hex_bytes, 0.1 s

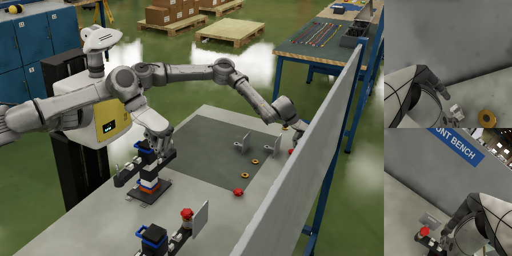R -85 584 875, 0 100 0, 86 0 -51, 0, tips 17 40 130, 20 55 136, 7 50 65, -11 47 58. L 510 885 1363, 3 100 0, -99 3 13, 22, tips 14 -24 134, 17 -78 135, 7 -47 80, -11 -43 71. Base. Camera 940, 1 50 87, 100 -1 0

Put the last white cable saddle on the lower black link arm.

800800800800800800FFF8258CF7BD81B7277AE8007F381F8007F48137FC803835800800800C98800800800800800800800800800800800800800800800
